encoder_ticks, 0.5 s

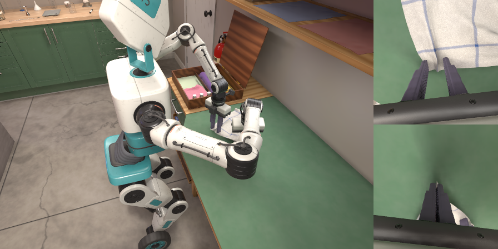R joints 98 56 -101 111 -86 73 -14, 456 -207 47, 10 18 -98, -93 37 -3, 2. L joints 116 -2 -125 94 119 -57 102, 400 -36 14, 0 0 -100, 39 -92 0, 32. Torso joints 278. Base. Camera -36 -818 812, 25 71 -66, 94 -34 -1
3164,2680,904,3307,1072,2875,1890,2,3371,2020,631,3113,3402,1405,3205,32,278,0,0,2048

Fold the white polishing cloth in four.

3164,2680,904,3305,1072,2875,1889,2,3359,2015,632,3097,3403,1404,3199,20,278,0,0,2048
